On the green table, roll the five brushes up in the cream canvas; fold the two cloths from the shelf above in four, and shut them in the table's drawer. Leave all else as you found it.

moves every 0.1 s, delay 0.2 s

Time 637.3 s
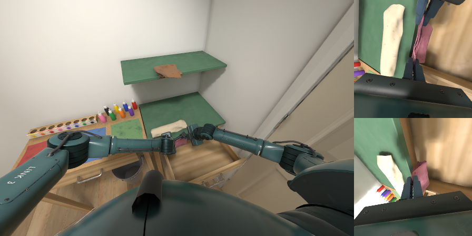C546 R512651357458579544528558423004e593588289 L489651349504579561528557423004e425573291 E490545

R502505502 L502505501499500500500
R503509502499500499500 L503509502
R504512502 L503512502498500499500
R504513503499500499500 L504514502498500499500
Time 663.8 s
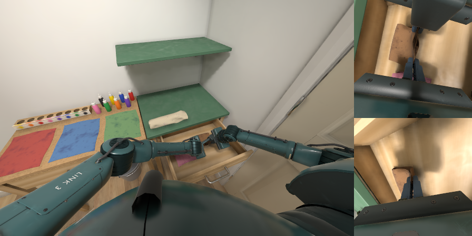C546 R554658351486591539532542415004e610579280 L534658343530581551531542415004e457579289 E490545

R504504490498500500500 L503504490
R503504491498500499500 L503504490498500499500
R503503492498500499500 L503503491498500499500
R502502494498500499500 L502502494
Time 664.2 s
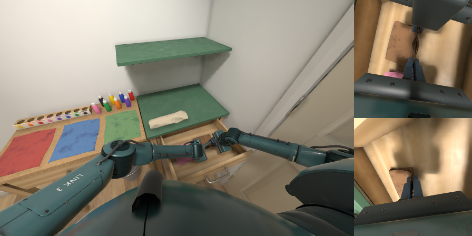C546 R555660348486592537532539414004e611578279 L536660340531582549532539414004e457580288 E490545

R502502496 L501501497499500500500
R501501498 L501501498499500500500
hold
hold
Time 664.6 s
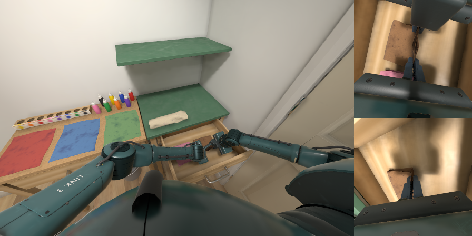C546 R556661345487593535532537413004e612578278 L536661337531582547532538413004e457581287 E490545

hold
R500500500500500500515 L500500500500500500515
hold
hold
hold
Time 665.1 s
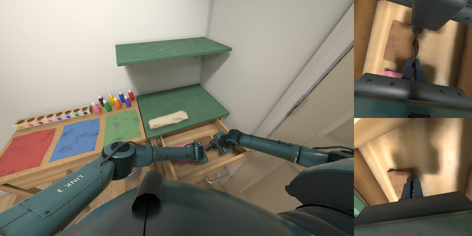C546 R556661345487593535532537413011e612578278 L536661337531582547532538413016e457581287 E490545

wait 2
R500499500 L500499500
R500498499 L500498499
R501496498500501499500 L501496498
R501495496501501499503 L501495496500500500503
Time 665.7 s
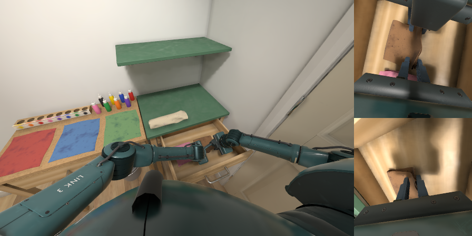C546 R556661345487593535532537413019e612578278 L537661337531582547532537413019e457581287 E490545

R501494496501501499500 L501495496
R502494495 L501494496
R501494494500501499500 L501493495
R500494493500500499504 L500493494500500501503e497494504
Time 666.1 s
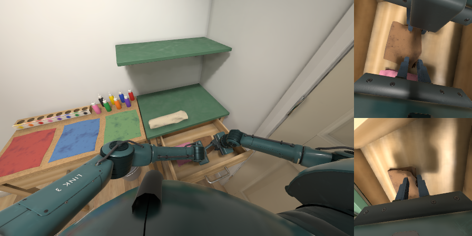C546 R556659344489593536532538413022e613577277 L537659336531582547532538413022e456580288 E490545

R499493493 L499493493
R500493493 L500493493
R500494495 L499494494
R500496497 L500496496
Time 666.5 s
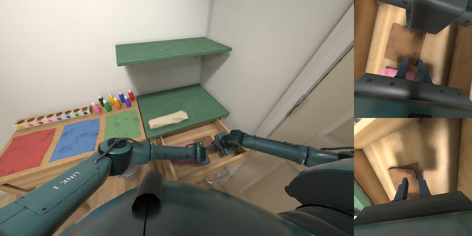C546 R557655341490593536532537413026e615574276 L537656333531583547532538413025e454578290 E490545

R500498498
hold
R500500500
hold
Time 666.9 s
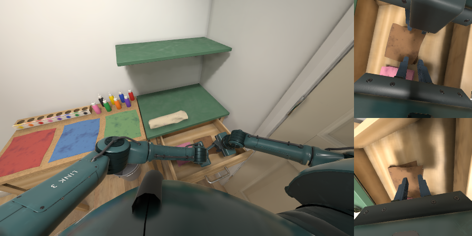C546 R557654340490593536532537413026e616574276 L537654332531583547532538413025e454578290 E490545

L501499499
R500496500e500494502 L500495499e500495501
R500488500e500486502 L500488500e499487501
R500480500e500480500 L500481501e499481501
R500475499e501478500 L500475500e498478501
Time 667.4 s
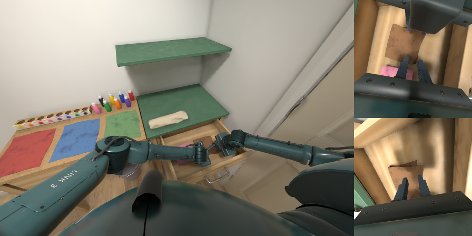C546 R557654339490593536532537413026e616574276 L537654331531583547532538413025e454578290 E490545

R500475500e501478500 L500475500e498478501
R500478501e500479500 L500478500e499479501
R500481500e499481500 L500481500e500480500
R500482500e499481500 L500481500e500480500
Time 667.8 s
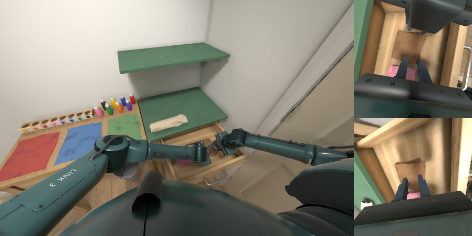C546 R557652339490593536532537413026e617573276 L537652331531583547532538413025e453578291 E490545

R500480500e500480500 L500480500e500480500
R500480500e500480500 L500481500e500480500
R500485500e498482500 L500486500e501483498
Re498490500 L500493500e502490498
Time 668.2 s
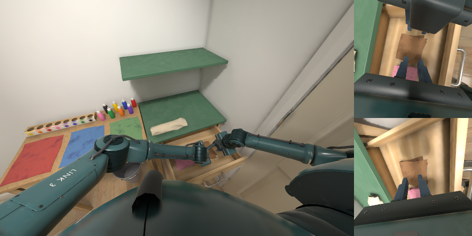C546 R557652339490593536532537413026e616572276 L537652331531583547532538413025e453577291 E490545

L500499500
hold
R500499500
hold
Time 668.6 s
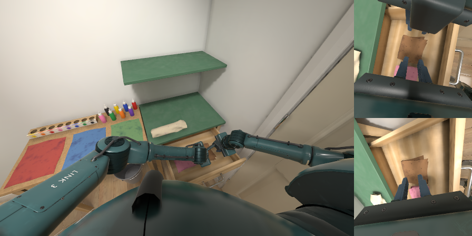C546 R557654339490593536532537413026e616573276 L537654331531583547532538413025e454577290 E490545

R500499499 L499499500500500500503
R496501495502500500500 L495497498
R492502489504501501503 L488494496501500501500
R486504480507501502500 L479490494502500502500
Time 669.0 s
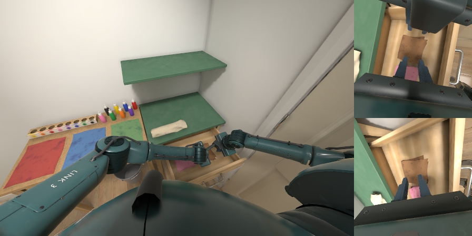C546 R556654339490592537532538413026e616573275 L536654331531583547532538413028e452577290 E490545

R483505473509501502500 L473487492503499503503
R484506468510500502500 L469485491503499503500
R488505466511500503500 L469485491503499503500e470489505
R492505464510500504500 L468486491503499503500e471488504
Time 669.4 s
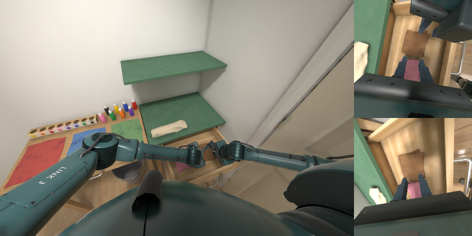C546 R550656328488587548530549418029e617577270 L526648328527582550531542415031e442575292 E490545

R495505464510499505500 L468487490503499503504
R498505464510499504500 L467490490502499503500
R500506464510499504503 L466492490502499503500
R504509465509499504500 L465495490501499504500
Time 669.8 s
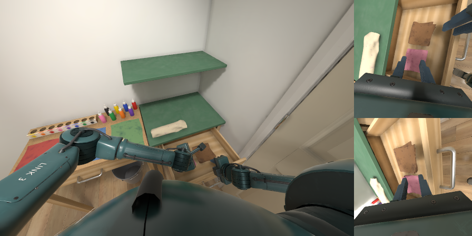C546 R548658313483578560527562427029e619578259 L512643324524581554531547417035e429571293 E490545

R508512467507498504500 L465496490501499504505e474491497
R510513469506498504500 L466496491501498503500e475490496
R511514473506498504500 L466495491501498503500
R508517481504499503500 L465495490501498503500
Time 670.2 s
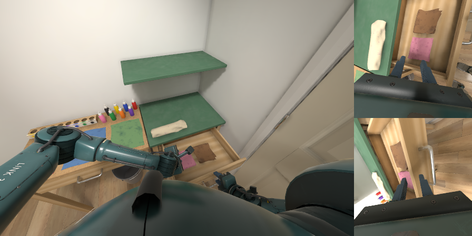C546 R550662300478571567524571434032e621578251 L499641320519581556530549418040e420569292 E490545

R506518490503500501500 L465496490501498503504
R503518497503500501500 L465497490501499504500
R502517500 L465498490500499504500e476491490
R501515504 L465499490500498504500e477491489
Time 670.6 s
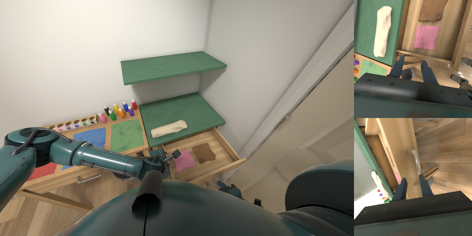C546 R553670293474565571522576439032e620581244 L482639315514581557529552420044e406565287 E490545

R499512506501500500500 L465502491500497504500e477493488
R498510507 L465504490501497504500e478495486
R498508508 L465504490501498504504e477495484
R497507509 L465504490500498504500e478494483
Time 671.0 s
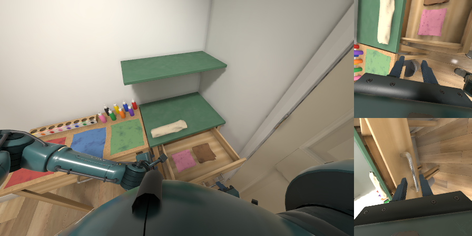C546 R553675295474564572522577440032e618584244 L469639311508581558529554421044e398562284 E490545

R497508509 L465504491500497504503
R497508508 L465504490500497503500e476500475
R497508508 L467504490500498503500e476502472
R498506506 L474503492500499503500e483501478
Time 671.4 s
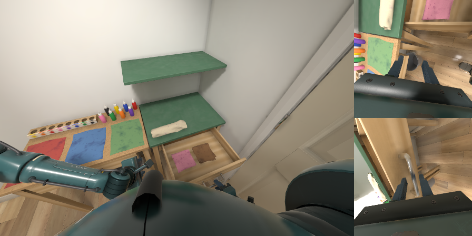C546 R552679299474564572522577440032e614588245 L453641307501581559529556422049e386560274 E490545

R499504504 L482502495500499503500e489502484
R499502502 L491501498
L497501499
hold
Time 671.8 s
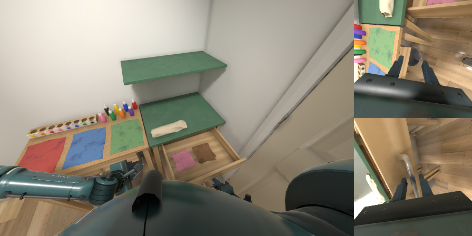C546 R551681301474564572522577440032e613589245 L445642304497581559528557423049e381561267 E490545

R500500500500500500468
hold
hold
hold
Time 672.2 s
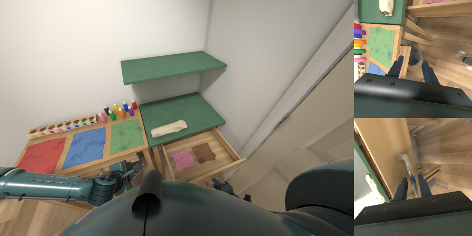C546 R551681301474564572522577440020e613590245 L444642304497581559528557423049e380561266 E490545

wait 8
R500499501
hold
hold
R500499502
hold
R499499504
R499499505
R498499507
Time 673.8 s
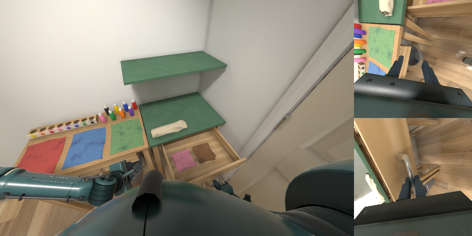C546 R551681301474564572522577440012e613590245 L444642304497581559528557423049e380561266 E490545

R498499508
R497499510
R496499511
R496499513
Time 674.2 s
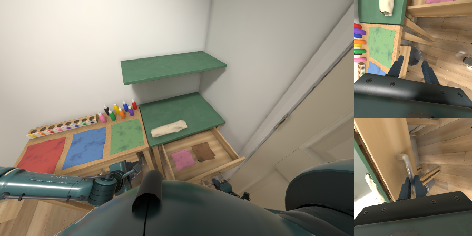C546 R550681303474564572523577440012e612591246 L444642304497581559528557423049e380561266 E490545

R495499515
R494499516
R494499517
R494499518
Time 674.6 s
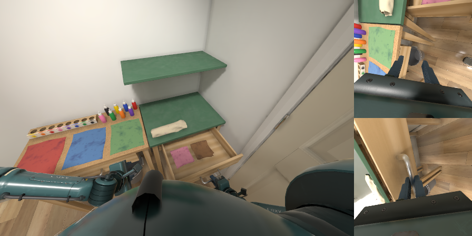C546 R548681308474564572523577440012e611592249 L444642304497581559528557423049e380561266 E490545

R494499519
R493499519
R493499519
R493499519
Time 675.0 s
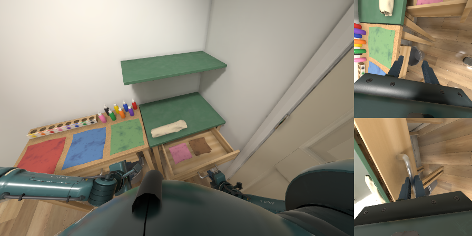C546 R545681315474564572523576440012e608594252 L444642304497581559528557423049e381561266 E490545

R494499519
R494499519
R494499519
R494499519
